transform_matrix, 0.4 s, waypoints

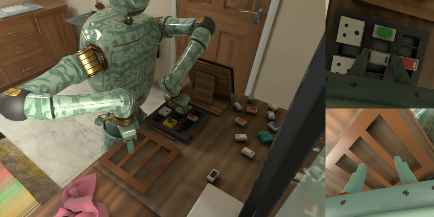R 379 -321 111, 0 0 -100, -86 51 0, 57. L 403 12 74, 0 42 -91, 100 0 1, 45. Base. Camera 814 -682 740, -46 62 -64, 80 60 -1
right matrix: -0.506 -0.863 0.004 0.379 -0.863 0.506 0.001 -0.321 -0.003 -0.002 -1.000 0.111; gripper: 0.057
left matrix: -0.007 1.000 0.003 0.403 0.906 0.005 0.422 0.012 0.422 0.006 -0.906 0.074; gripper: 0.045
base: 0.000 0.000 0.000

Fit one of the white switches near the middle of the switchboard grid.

right matrix: -0.506 -0.863 0.004 0.379 -0.863 0.506 0.001 -0.320 -0.003 -0.003 -1.000 0.111
left matrix: -0.006 1.000 0.003 0.403 0.907 0.004 0.422 0.013 0.422 0.005 -0.907 0.062; gripper: 0.035
